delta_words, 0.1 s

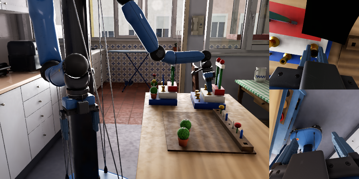R -182 330 654, 0 100 0, -83 0 -56, 94. L 489 381 1341, 21 98 -3, -15 0 -99, 20. Base. Camera 495, 0 27 96, 100 0 0

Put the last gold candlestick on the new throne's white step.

R right 0 L down 1 tipaway 0 open 15 B500500500
